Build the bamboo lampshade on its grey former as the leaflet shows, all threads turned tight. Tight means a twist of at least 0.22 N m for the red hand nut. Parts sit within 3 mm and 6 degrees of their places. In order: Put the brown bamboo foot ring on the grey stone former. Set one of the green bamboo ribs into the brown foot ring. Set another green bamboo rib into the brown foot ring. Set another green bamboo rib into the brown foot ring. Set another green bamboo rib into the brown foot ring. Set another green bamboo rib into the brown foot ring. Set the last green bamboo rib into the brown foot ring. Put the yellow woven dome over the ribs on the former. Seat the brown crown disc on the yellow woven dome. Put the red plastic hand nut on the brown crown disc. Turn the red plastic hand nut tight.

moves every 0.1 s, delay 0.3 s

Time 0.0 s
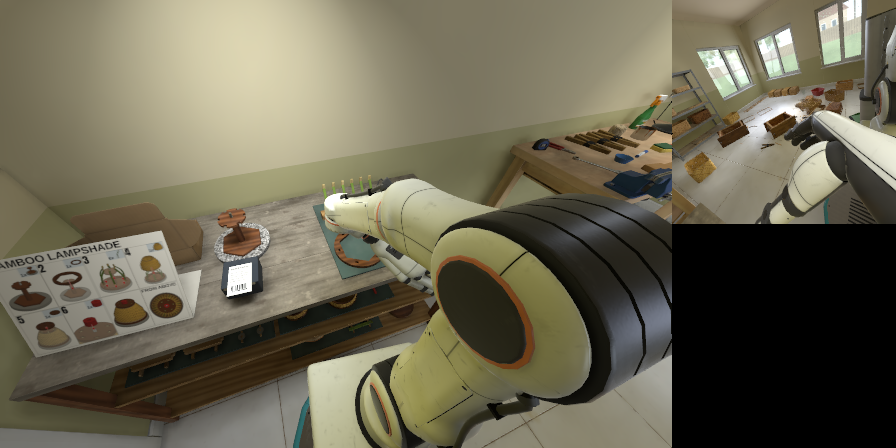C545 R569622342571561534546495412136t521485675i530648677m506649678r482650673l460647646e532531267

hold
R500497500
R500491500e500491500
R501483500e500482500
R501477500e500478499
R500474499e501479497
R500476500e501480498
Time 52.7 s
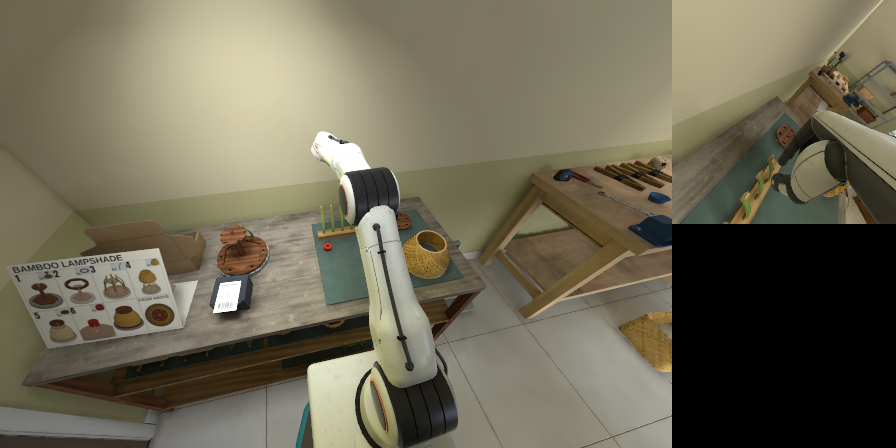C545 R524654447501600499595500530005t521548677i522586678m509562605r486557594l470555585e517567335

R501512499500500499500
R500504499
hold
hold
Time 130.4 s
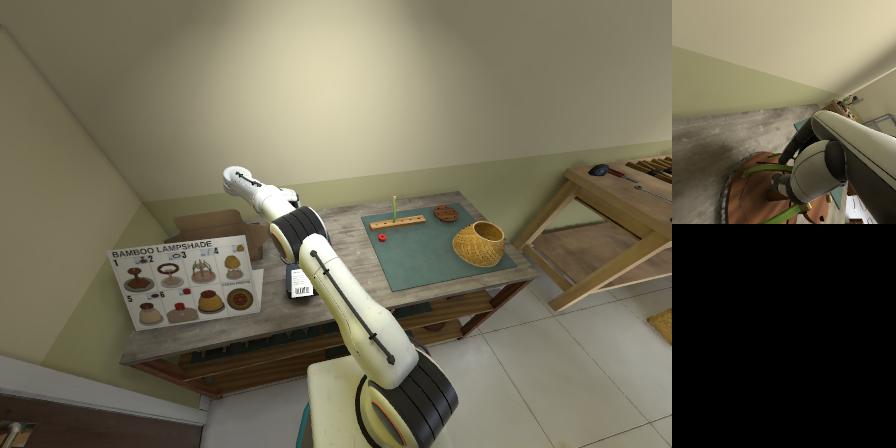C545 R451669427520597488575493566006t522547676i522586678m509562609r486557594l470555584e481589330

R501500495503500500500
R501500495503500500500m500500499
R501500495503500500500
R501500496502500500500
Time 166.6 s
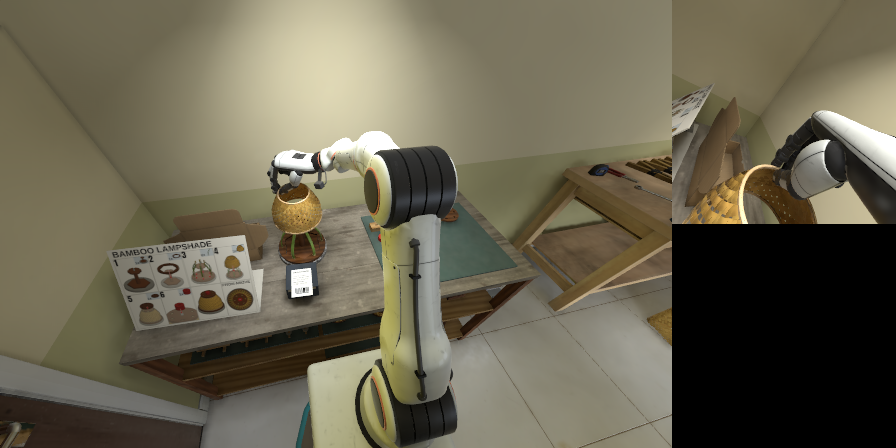C545 R447623418454588515417452527000t521554676i533572678m510573677r485561579l469559572e524545311

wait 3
R502499499
R503499499
hold
hold
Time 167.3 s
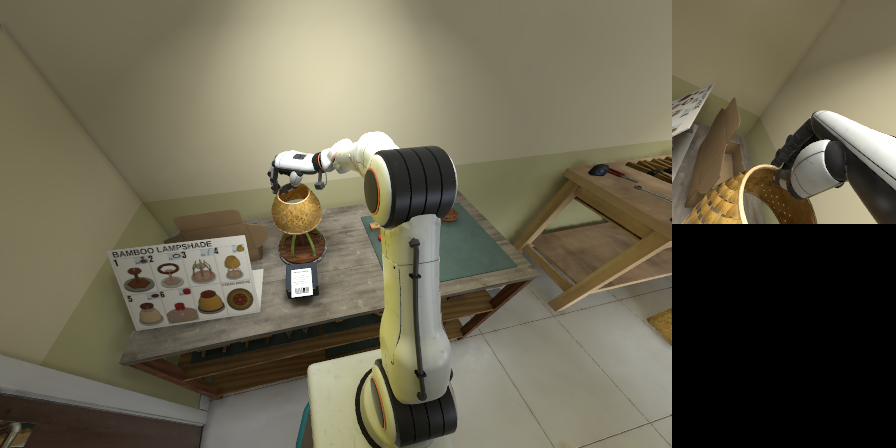C545 R448623418454587515417451527000t521554676i533572678m510573677r485561579l469559572e524545311

hold
R500508499496499498500
R500518499492499497500
R500526499
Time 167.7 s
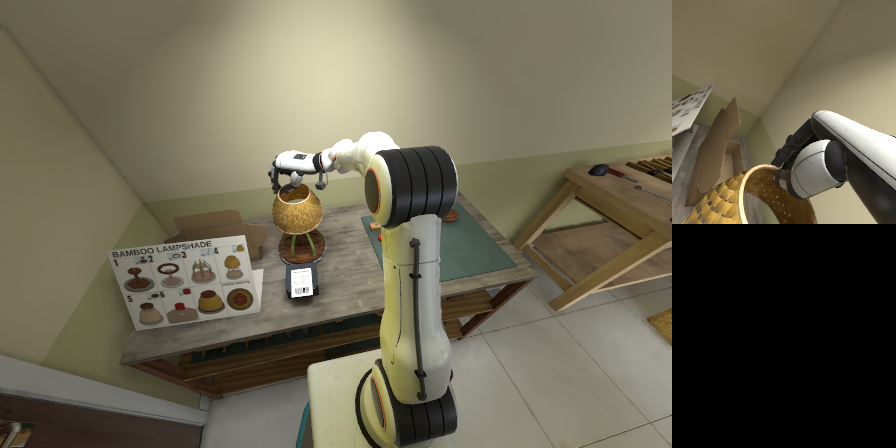C545 R448623418454587515417451527000t521554676i533572678m510573677r485561579l469559572e525545311

R501528499
R502529498500500500500
R501529499
R501530499
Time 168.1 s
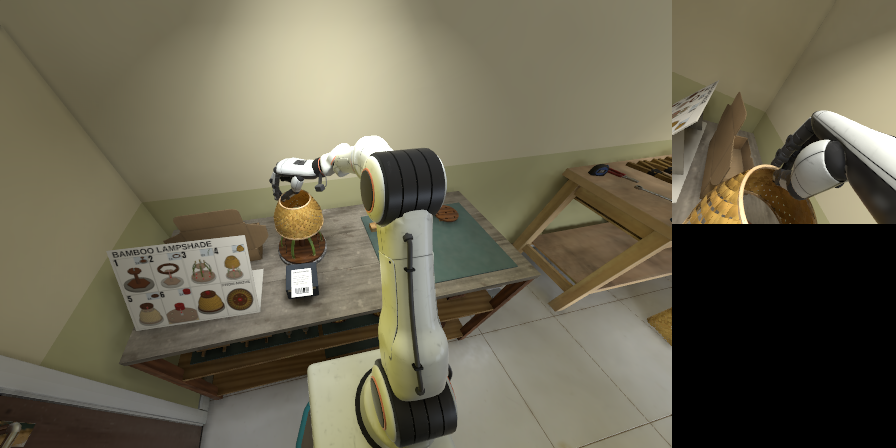C545 R448633418456589508415456529000t521554676i533572678m510573677r485561579l469559572e523548316

R501528498t504525491m498491496
R501524498
R501518499
R501509499
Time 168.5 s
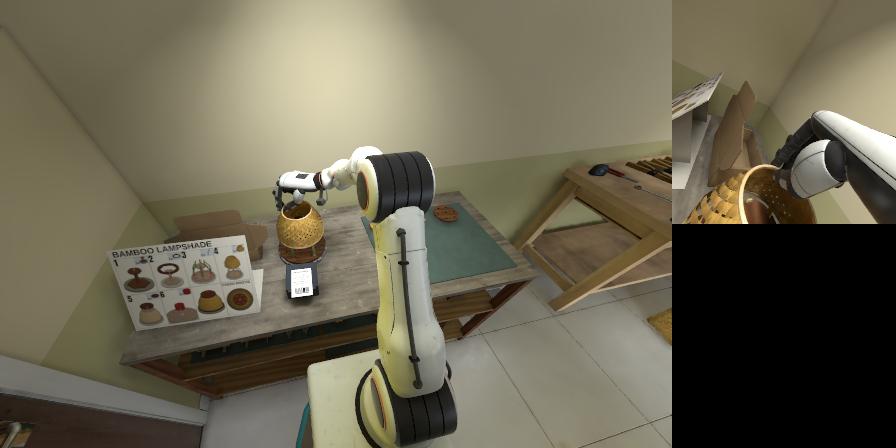C545 R448645418456589508415456529000t521554676i533572678m510573677r485561579l469559572e523551320

hold
hold
R501499499
hold
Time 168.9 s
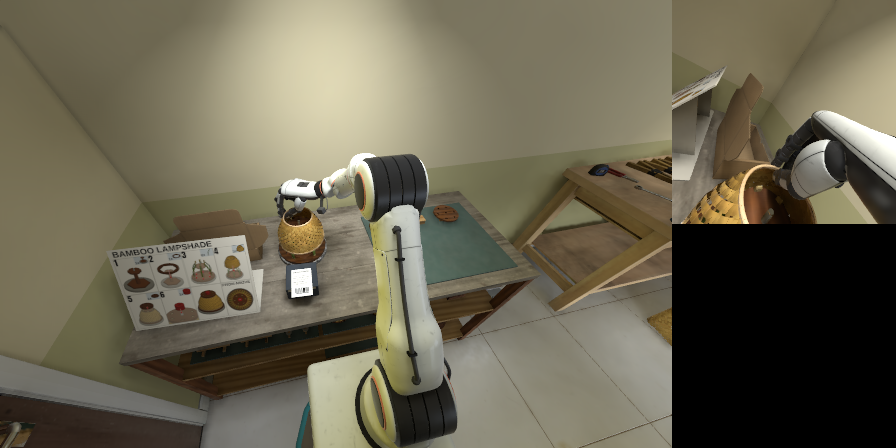C545 R448652418456589508415455529000t521554676i533572678m508573678r485561579l469559572e522554323

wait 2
R503503498501501502500
R505507498501502504500
R505508498501501504500
R504506499501500503500
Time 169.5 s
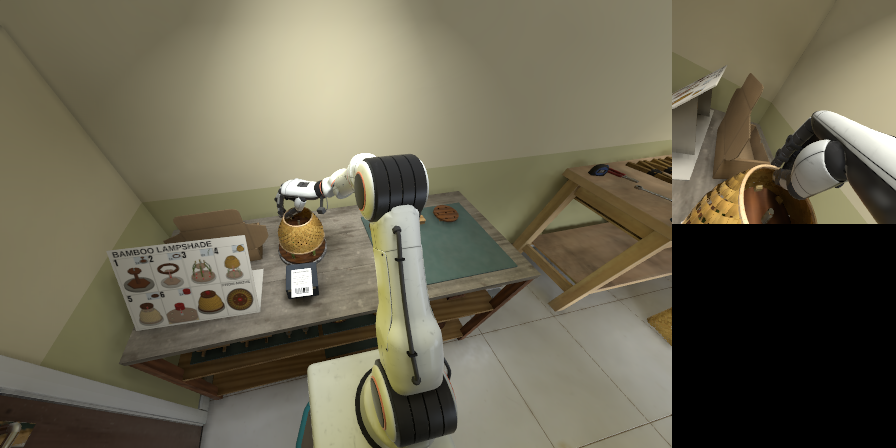C545 R448652418456589508416455529000t521555676i533572678m508573678r485561579l469559572e522554323

R503506498501500503500
R502506498501500502500
R501506499
R501504499
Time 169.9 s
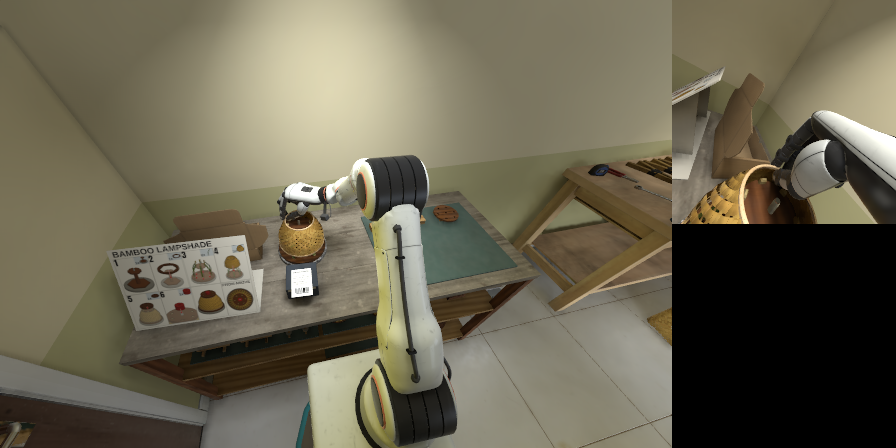C545 R450656417450586511419450530000t521555676i533572678m508573678r485561579l469559572e523555325

hold
R501502499500500500500
hold
hold
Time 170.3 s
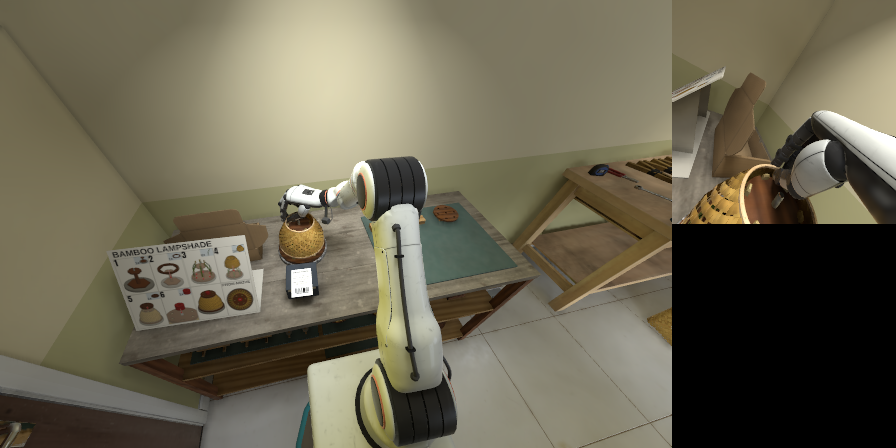C545 R450658417450586511419449530000t521555676i533572678m508574678r485561579l469559572e523556326

R499501499t502512496i498493497m500495498
Rt500499500i500499500m500499500l500500501
R498500500i500501500m500501500l500500501
R498499500t500499500i500501500m500502500l501500500
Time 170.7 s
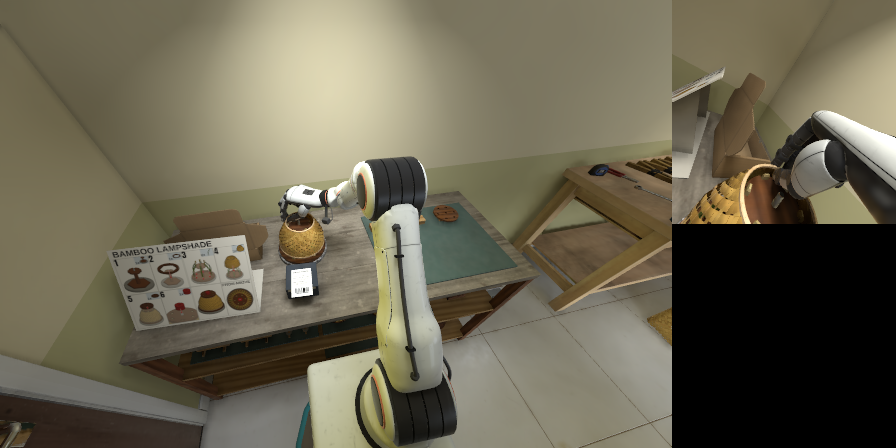C545 R450658417449586511420449530000t522555676i534572678m508574678r485561579l469559572e523556326

R498492499t500499500i499502500m500502500l501500500
R500484499t499498500i500503500m500503500
R510477499t500496500i500504500m500504500
R521476499t500497500i500505500m500505500r500499502l500499502
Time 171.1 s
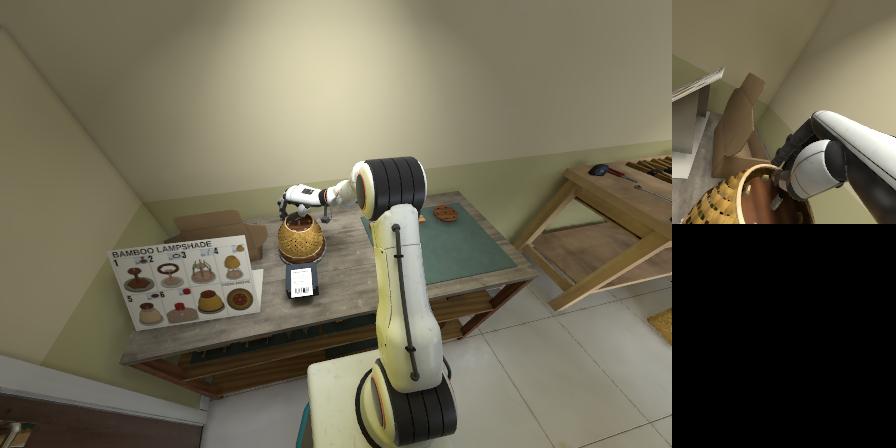C545 R449657418450586511419449530001t522553677i534575679m509576678r485561579l469559572e523556326

R531482500t499500500i500505500r500498506l501497504
R537490501t500502500r500498505l501497508
R533495501r500498509l501499505
R524497500r500500506l501500503
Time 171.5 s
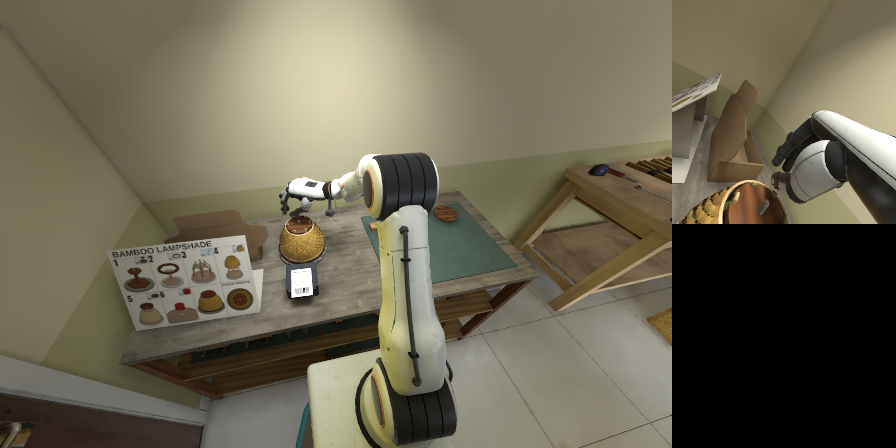C545 R455648418450586511419449530009t522549677i533579679m509581678r485560580l468559573e525553322

R513498499r500501505l501500502
Ri500500499r500500503l500500502
Rr500500503l500500502
Rr500499502l500500502
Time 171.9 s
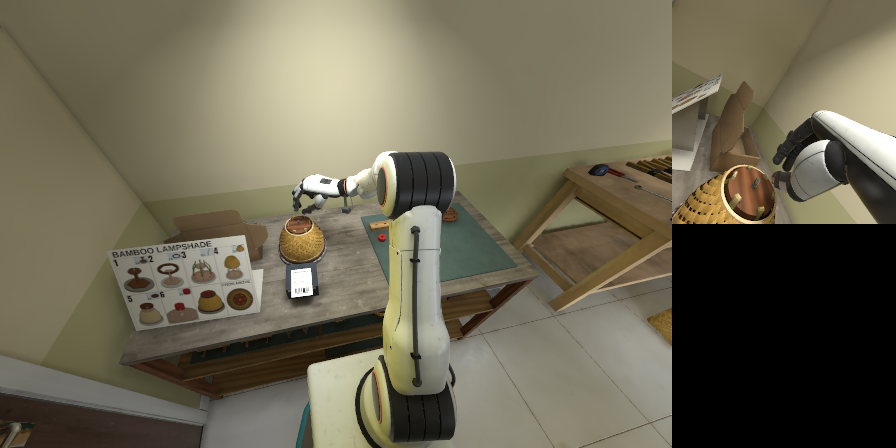C545 R467646418449586511420448530009t521551677i534582679m509582678r486558590l469557580e531551321

Rr500499502l501500502
hold
Rl501499501
Rl501499501
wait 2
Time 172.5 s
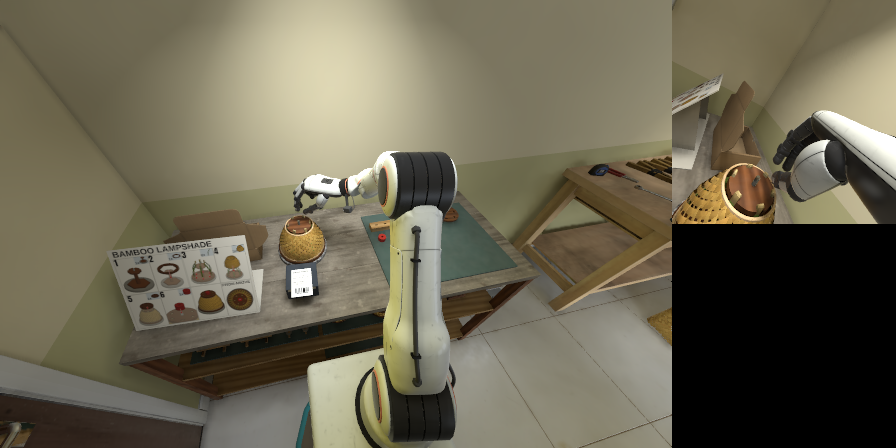C545 R467646418450586511419449530009t521551677i534582678m509582678r486557594l470556584e531551321

hold
hold
R500499499
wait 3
B500495500
B502483500
B504468500
R504499500500500501500 B505457500
B505456500
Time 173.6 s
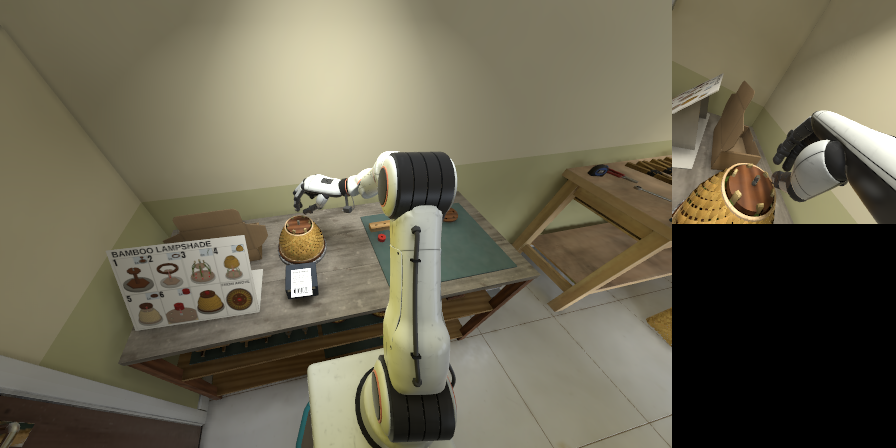C545 R468646418450586511419449530009t521551677i534582678m509582678r486557594l470556584e532551321

B504464500
B502479500
hold
hold
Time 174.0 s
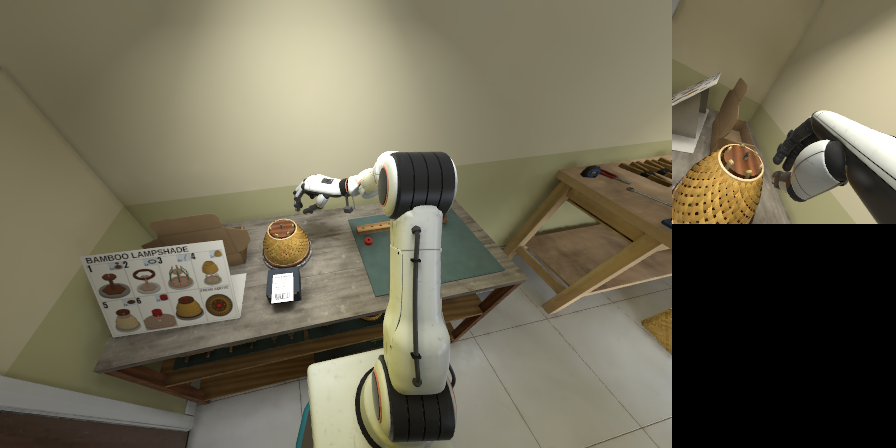C545 R467646418449585511420448530009t521551677i534582678m509582678r486557594l470556584e528551320

hold
hold
hold
R514502505498502499500t500494500i500506500m500506499
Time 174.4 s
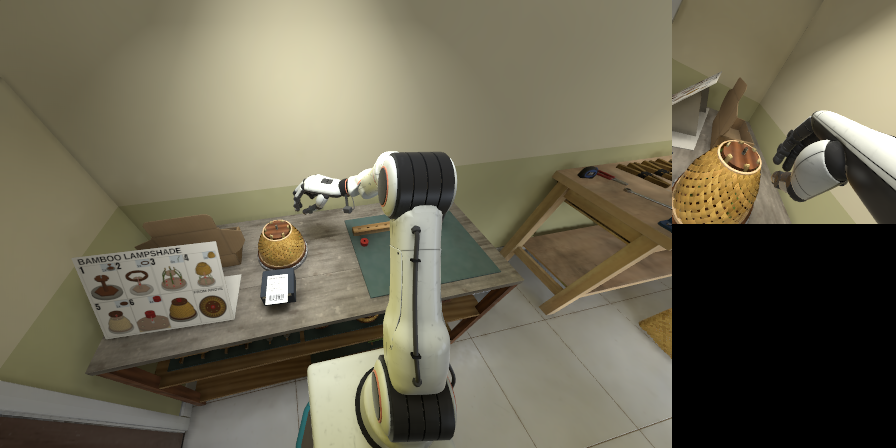C545 R467646418449586511419449530009t521551677i534582678m509582678r486557594l470556584e531551321

R528505512495505497500t500489500i500511500m500511499
R536506515495506497500t500484500i500516500m500516500
R536506514495506497500t500483500i500517500m500517500
R537506514495507496500t500482500i500517500m500517500
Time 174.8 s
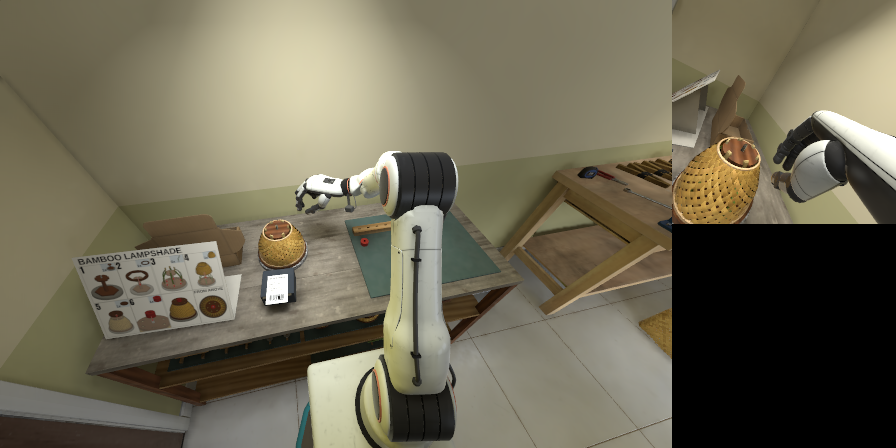C545 R471647420451587510419451533015t521548677i534585678m509585678r486557594l470556584e532552322

R536505514495507496500t500482500i500517500m500517500
R537505513495507496500t500482500i500517500m500517500
R537505513495507496500t500482500i500517500m500518500
R537505512496507496500t500482500i500517500m500518500
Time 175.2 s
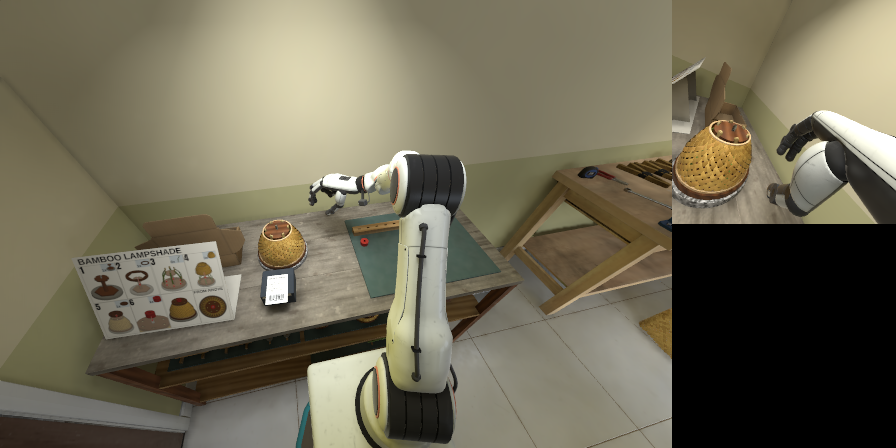C545 R487650426456589507421458544058t521527677i534606678m509606678r486557594l470556584e537554324

R537505512496507496500t500482500i500517500m500517500
R537505512496508496500t500483500i500517500m500517500
R537505511496508496500t500484499i500515500m500517500
R537505510496507497500t500489498i500510499
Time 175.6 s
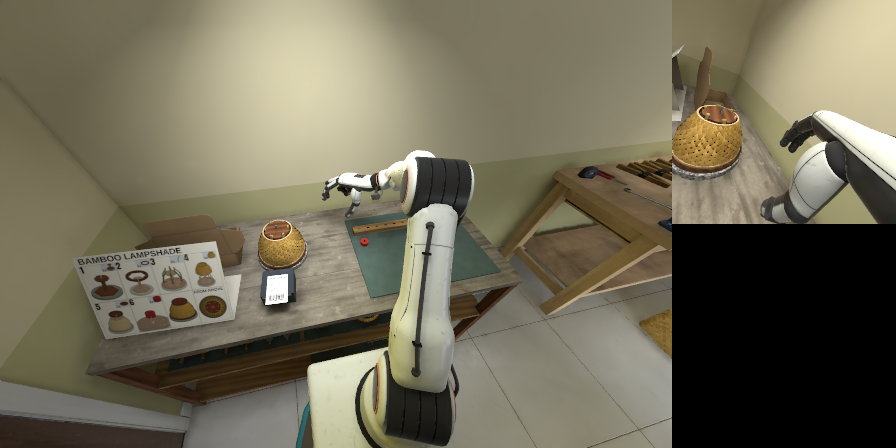C545 R504653432461592504424465556104t521504677i534629678m509630678r486557594l470556584e542557326

R537504511496507497500i500505499
R537505511496508496500
R536504510497508496500
R537505510497508496500
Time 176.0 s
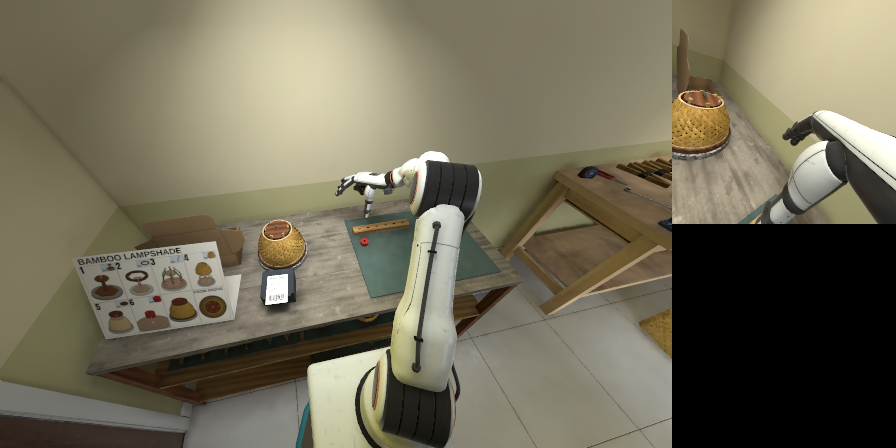C545 R521656438465594502430473566136t521485675i534647677m509649678r486557594l470556584e547560328

R537505510497508496500
R537505510497508495500
R536505510497508495500
R537505511498508496500
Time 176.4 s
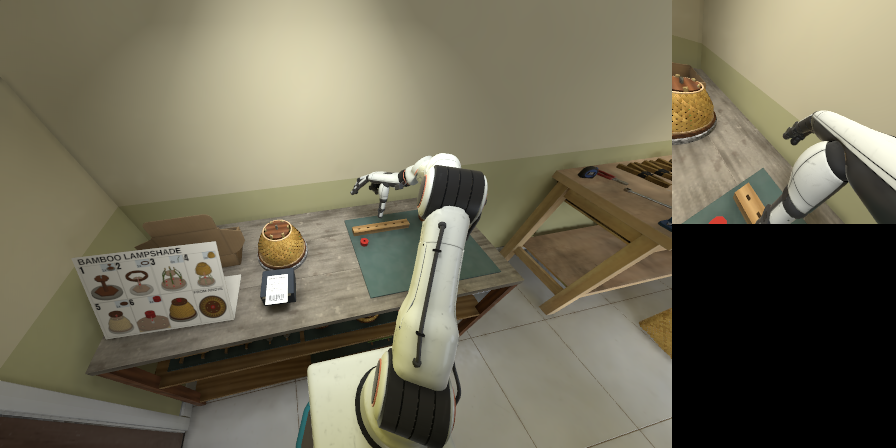C545 R540659443471596499439482577136t521484675i534649677m509649678r486557594l470556584e554565331

R537506511498509496500
R536506510498509495500
R536505510498509495500
R537505510498509495500
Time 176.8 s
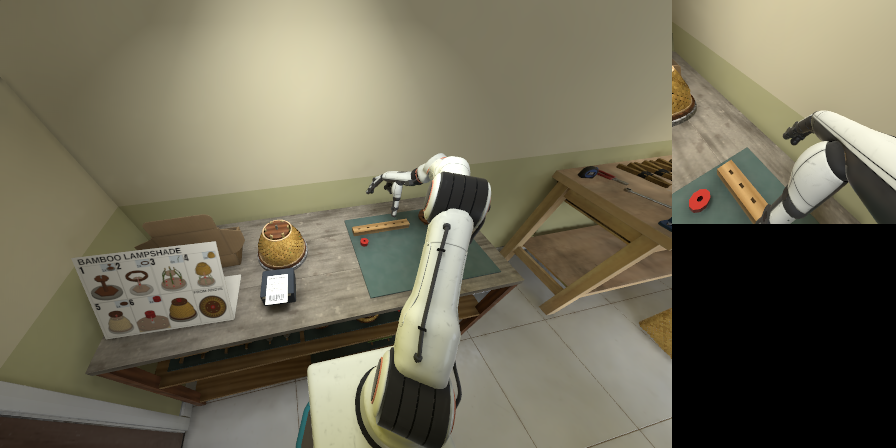C545 R554661448475597498447488584136t521484675i534649677m509649678r486557594l470556584e558569333

R537506509498509495500
R535506509499509495500
R536506509499509495500
R536506509500509495500
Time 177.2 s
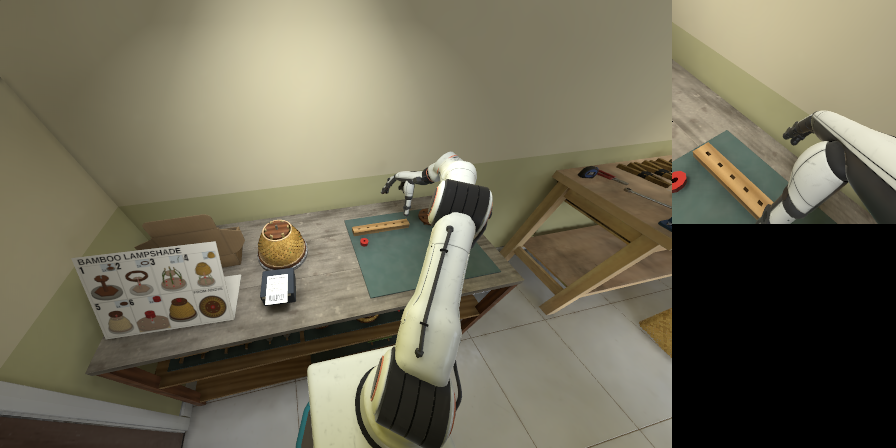C545 R571664452481598497458495591136t521484675i534649677m509649678r486557594l470556584e562575335

R536506508500510495500
R536506507500510495500
R537506507500510495500
R537506507500511495500
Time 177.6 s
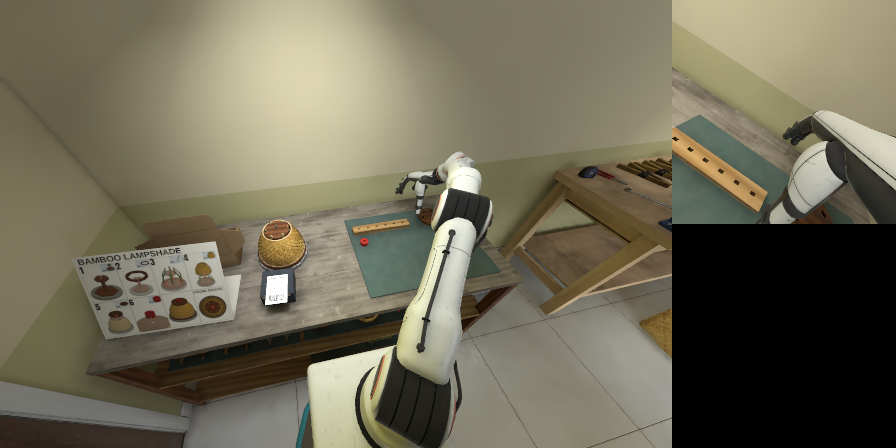C545 R588668457486599497472499596136t521484675i534649677m509649678r486557594l470556584e567582337

R537506506501511494500
R537506504502510494500
R535508503502510495500
R533512503501510495500
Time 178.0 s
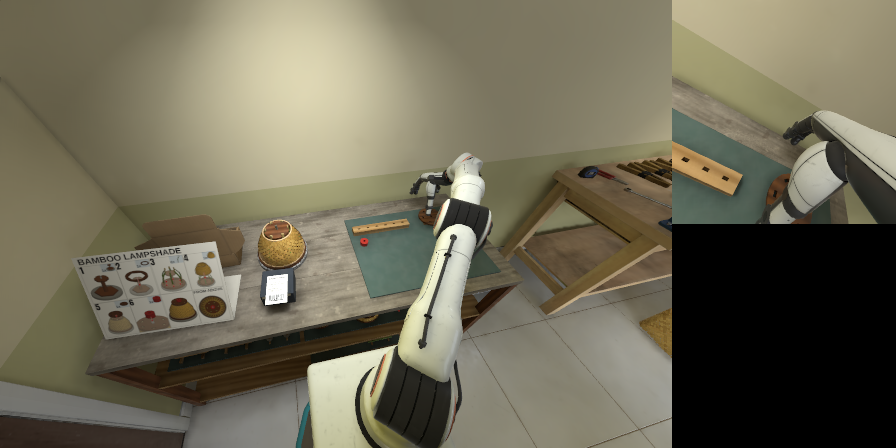C545 R607671460493600497490502599136t521484675i534649677m509649678r486557594l470556584e572592339

R528517502501508496500
R515520501501504497500
R504520500
R498512500501500499500
